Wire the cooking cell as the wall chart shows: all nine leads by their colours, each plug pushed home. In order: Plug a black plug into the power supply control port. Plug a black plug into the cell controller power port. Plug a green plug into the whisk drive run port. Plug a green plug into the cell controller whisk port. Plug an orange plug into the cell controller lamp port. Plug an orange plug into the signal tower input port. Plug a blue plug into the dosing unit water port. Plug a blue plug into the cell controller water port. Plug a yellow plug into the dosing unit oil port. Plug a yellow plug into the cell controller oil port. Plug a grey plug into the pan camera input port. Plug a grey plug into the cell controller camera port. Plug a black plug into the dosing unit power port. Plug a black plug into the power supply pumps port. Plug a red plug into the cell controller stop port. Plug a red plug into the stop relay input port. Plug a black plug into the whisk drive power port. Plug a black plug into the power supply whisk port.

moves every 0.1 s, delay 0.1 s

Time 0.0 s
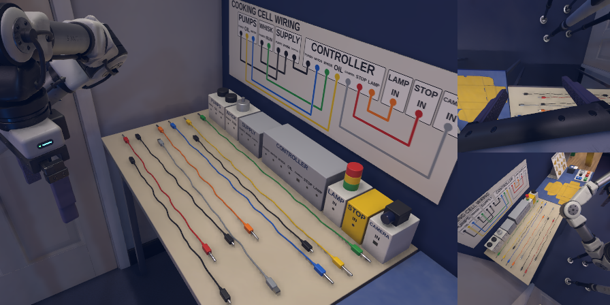C534 R435588355500600500428500569110e432562438

hold
B504498495
B515492483
B529485467
B541478453
B548473444
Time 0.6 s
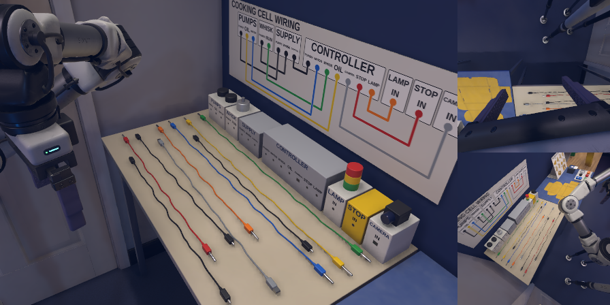C534 R444588349500600500434500575110e448562432

B550472442
B546474447
B537480457
B524487472
B509495488
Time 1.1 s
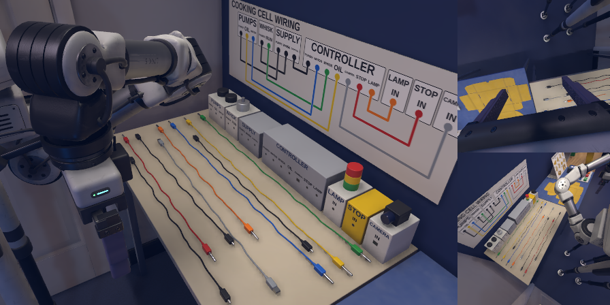C534 R462588333499600500448500585110e480562414

hold
hold
hold
hold
hold
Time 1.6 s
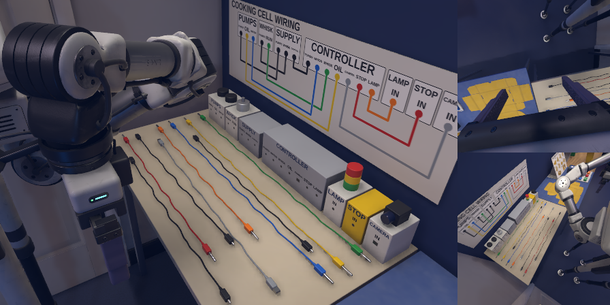C534 R461588333500600500448500585110e480562414

hold
hold
R499501500500500501500
R497501500499499502500
R494502499499499504500
R491503499498498507500e502503504
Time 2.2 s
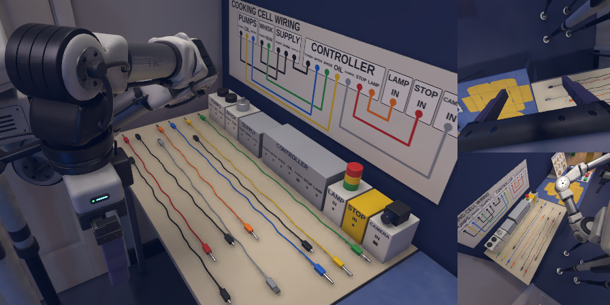C534 R460588333498600499447500585110e480563414

R487504498497498510500e502504506
R484504498496497512500e503506508
R481503498496496515500e504508509
R478501498496494518500e505510510
R475499498496493521500e505511511
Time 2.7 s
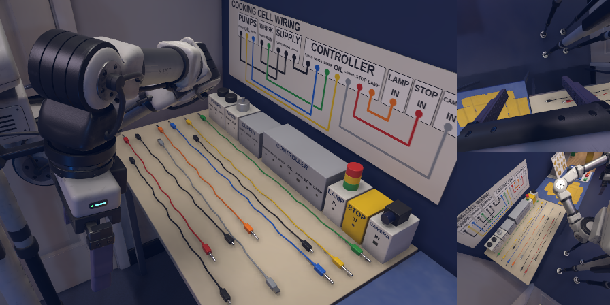C534 R452590332477597493444493582110e482566418

R472495498496492523500e505512513
R471490498496491525500e505514514
R471484497496490528500e505515516
R472478497497488531500e505517517
R474471498499487534500e505518518
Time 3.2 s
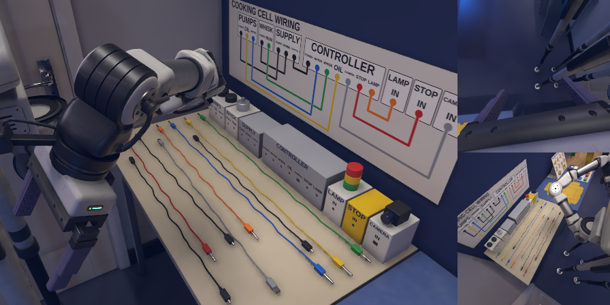C534 R438585330440577479439472574110e484573426

R478463498500486537500e505521520
R485456498502485539500e504521521
R493451498504484541500e503523522
R503447498505484544500e501523524
R514445499507484547500e500525525
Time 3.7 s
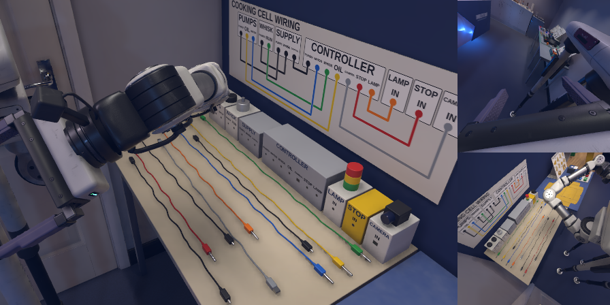C534 R429563329412526460454432557110e486583437

R527445500509485548500e499527525
R539448501511487550500e498528525
R550454502513488552500e496528525
R559463504515490554500e494529526
R566474506516492555500e492529526
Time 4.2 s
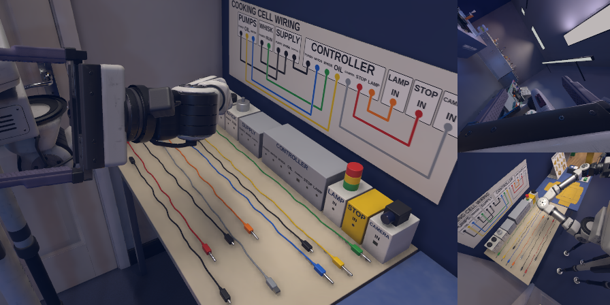C534 R448537330431462438518408536110e484596450

R571488507517495556500e491530524
R572503508517497556500
R570518510518499557500e487532524
R566533514518501557500e483531526
R563550522518501558500e476533533
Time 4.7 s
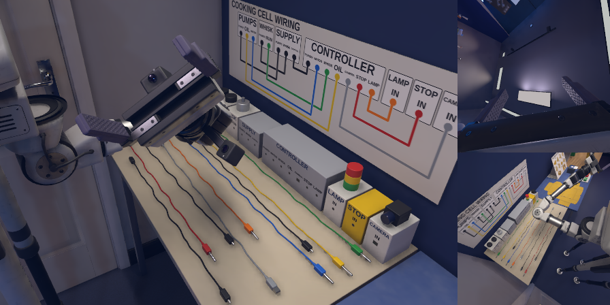C534 R484537335488443419590460515110e478612463

R561565537517497555500e465539540
R553572551516493546500e456541542
R542569560513490537500e450540539
R528566561511490532500e447536534
R517563561509491530500e446534527
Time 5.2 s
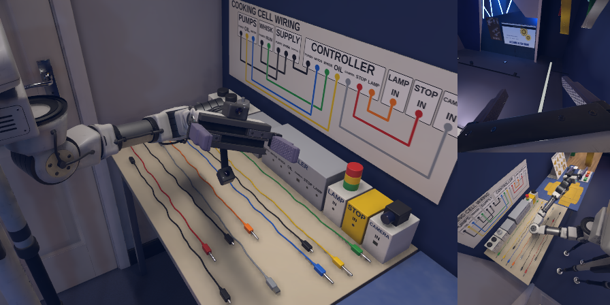C534 R510570358534475409590537523110e455632483

R507558560508492528500e446530522
R502551559509492525500e447521520
R501545561511490520500e449507519
R506543568515486517500e450495520
R512546578518481518500e451484520
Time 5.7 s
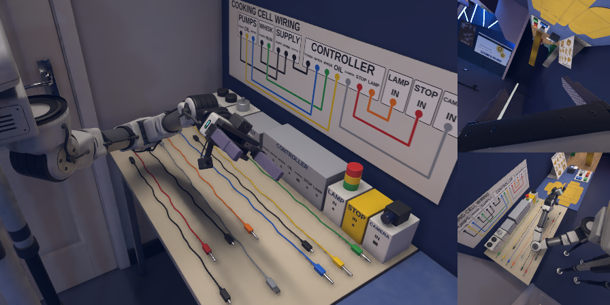C534 R513598390553508416560566545110e427642494

R514551588521477521500e453475519
R510554598521473523500
R502552605520471525500
R491547609518469525500
R479541607517468524500
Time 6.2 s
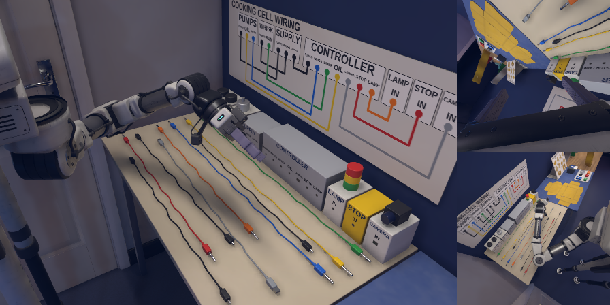C534 R516624438569557455505558581110e402629501

R469534603515468522500
R461526596513469521500
R455519588512471519500
R452514579511473517500
R450510569510474515500
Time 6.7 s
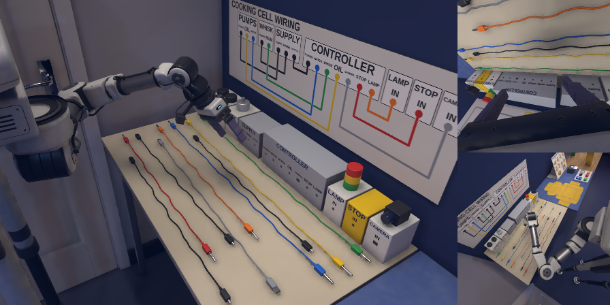C534 R497640488552585506443530576110e381617501

R452505559509476513500
R455502549507479511500
R459500540506482510500
R465499532505485508500
R473499524505489506500e490488496
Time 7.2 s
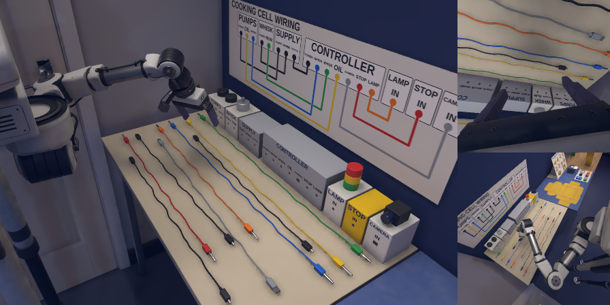C534 R473642514526591531414507550110e370610498

R480499516504492505500e492489497
R487499509502495503500
R494499504
hold
hold
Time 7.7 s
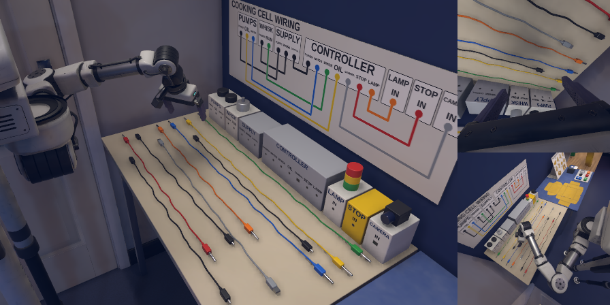C534 R465642520517591537409500541110e368608496

R501503503500496501460
R502506507500492501460
R503510510499487500460
R502513512499484500500
R503514512499483500460
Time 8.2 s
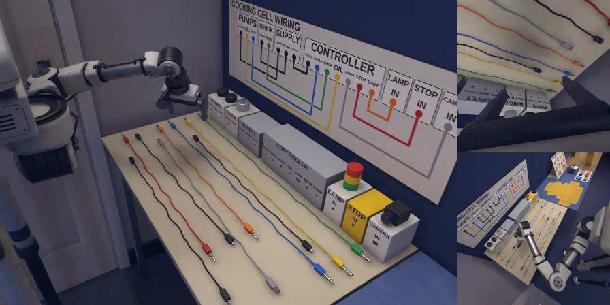C534 R466645523511592538404500528096e372608498

R503514512499483500460e515501505
R503514512499483501460
R502513513499482501464
R503514513499482500500
R503514512499483499500
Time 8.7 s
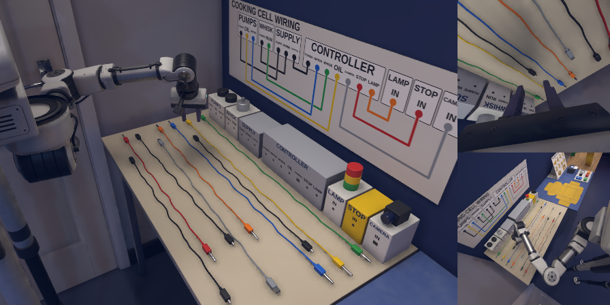C534 R467652530498593537400499497025e381610501

R503514512499483499500
R503513512499483500500e514503503
R503512510499486500500
R503509508499489500500
R502508507
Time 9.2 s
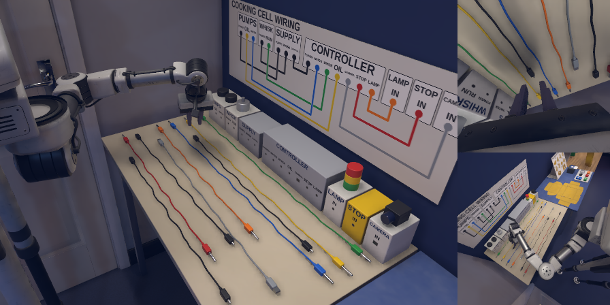C534 R469659536489594533405499469024e388613502

R502507506500498500500
R501505504
R501502502
hold
hold
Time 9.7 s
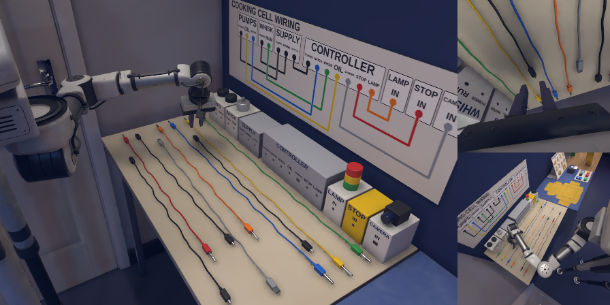C534 R469662538488594532406499465024e389614502

hold
R501507500500496500500
R501516501500491500500
R501523502500487500500
R500525503500486500500
R498523503500490500500e504511499
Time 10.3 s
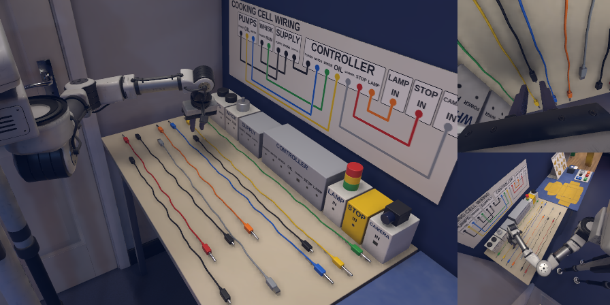C534 R470669538483594529412499453024e392619502

R497520505e500506499
R498514504
R498510503
hold
hold
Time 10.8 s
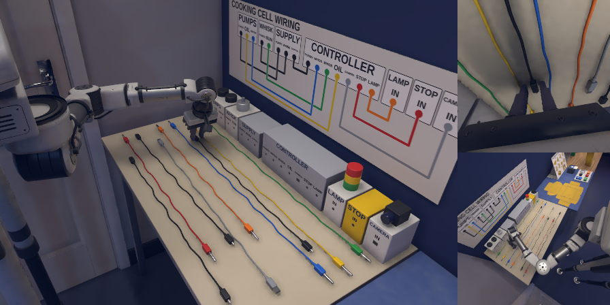C534 R469677540481594528415499448024e392622502

hold
R501500500500500500476
hold
R500500500
hold
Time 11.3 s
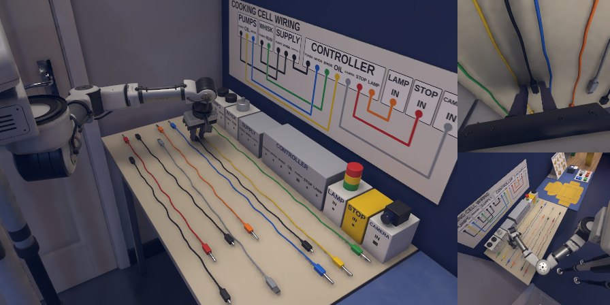C534 R469677540482594528415499448024e393622502

hold
hold
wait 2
R501495499500501500500
R503486496500503500500
R504478494500508500500
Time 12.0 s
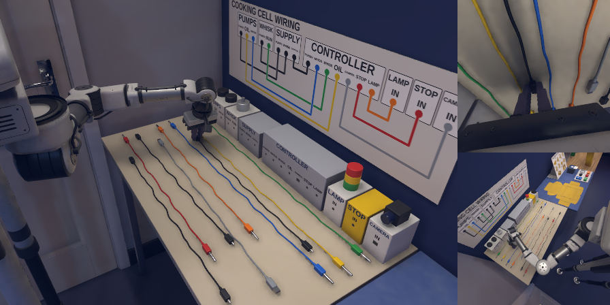C534 R469676540482594529414499449013e392621502

R505474493500514500500
R506474491500518500500e492483501
R508475489500520500500
R509479485499520500500
R512482482499520500500
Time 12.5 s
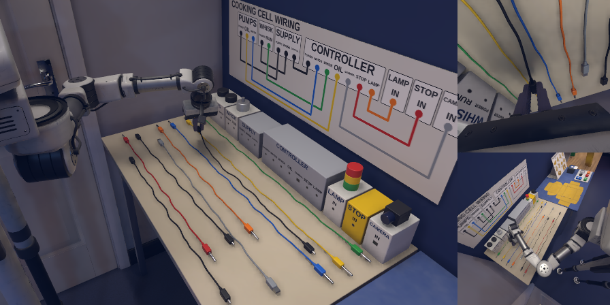C534 R472663535491594533403499475013e389614502

R514487480499520500500
R515492479500520500500e498493500
R515496477500520500500
R515498476500520500500
R516500476499520500500
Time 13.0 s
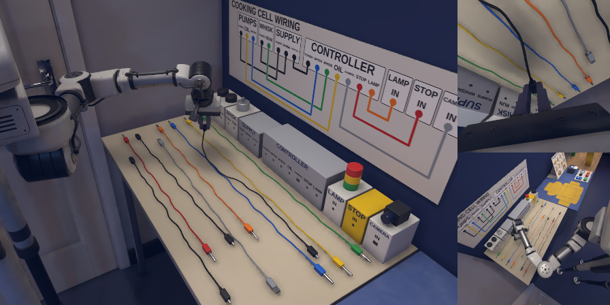C534 R480657524503594534401499511013e389612502

R517500477499520500500
R518501478499519500500
R519503479500520500500e505500501
R521505482500520499500
R523506486499520500500
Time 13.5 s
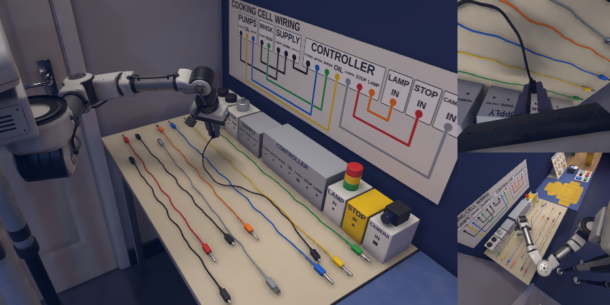C534 R489658512515594531411499546013e392613503

R525508490499520500500
R526510495500520500500
R526511499500520499500
R526511502500520499500e515505500
R523511503500518500500e514503500
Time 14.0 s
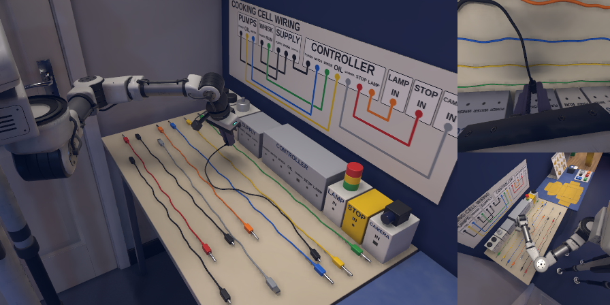C534 R502663509525594523433500574013e399616503

R519509503500514500500e512503500
R515508502500509500500e510503500
R513506502500504499500
R509504502
R505502501500500500500
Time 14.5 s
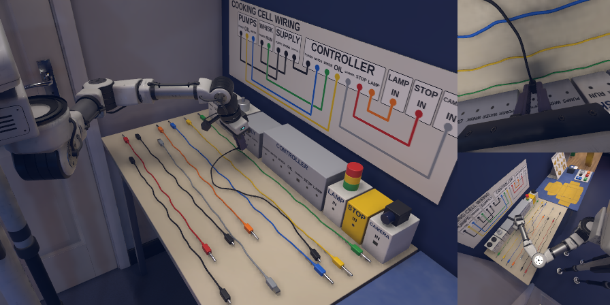C534 R511667511529594518448500585013e405618503

hold
hold
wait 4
R499499500
hold
hold
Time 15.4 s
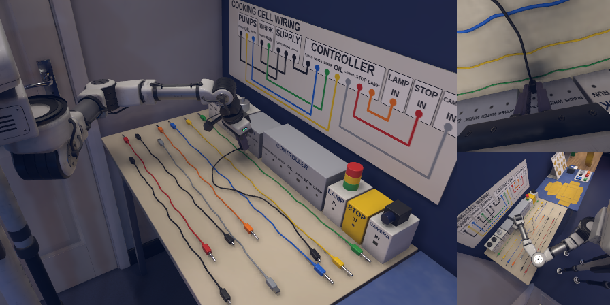C534 R512667511529594518448500585013e405618503

hold
R504500499
R507500498499500499500
R508500499
R508500501
R507500503
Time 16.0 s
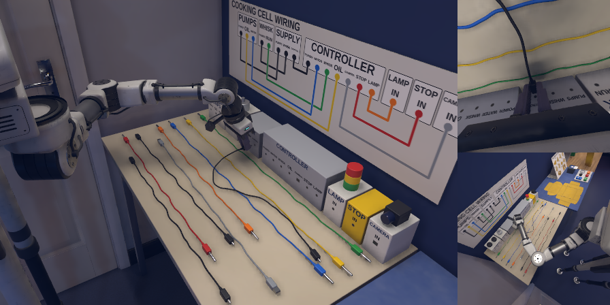C534 R514667511530594517448501585013e408618503

R507500504
R507500504
R508501506501500499500
R509501506
R510501506
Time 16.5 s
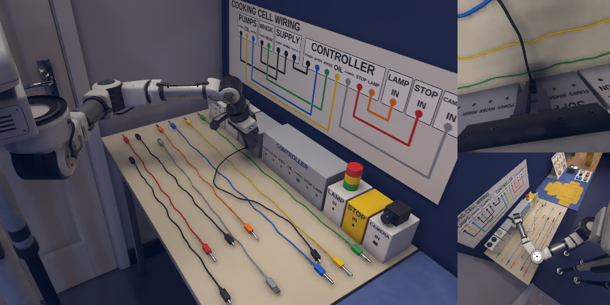C534 R517667512530594517448501585013e411618503

R507501505
R507501505502500498500
hold
hold
R503501502
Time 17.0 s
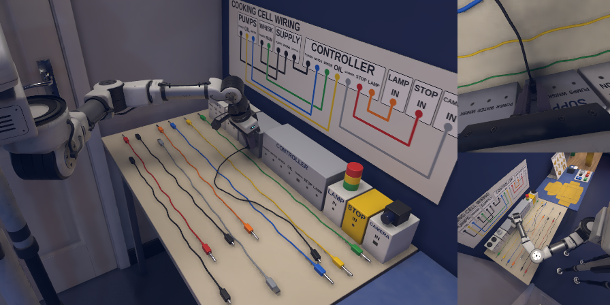C534 R518667512529594517448500585013e412618503

R500501501501500498515
R499501500501500498511
Re498499500
hold
hold
